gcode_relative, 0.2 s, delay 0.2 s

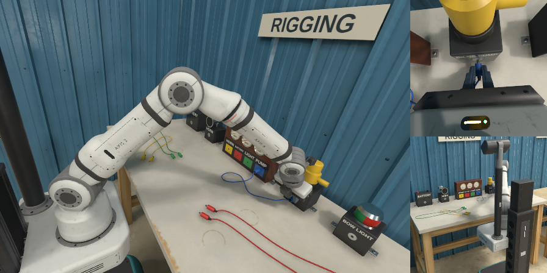R 696 -301 49, 53 1 -85, 1 -100 0, 13. Base. Camera 81 -526 497, 55 72 -42, 82 -55 13

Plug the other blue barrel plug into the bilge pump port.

G91 G1 X7.1 Y0.3 Z-0.5 A0.2 B-0.3 C0.0 S0.1
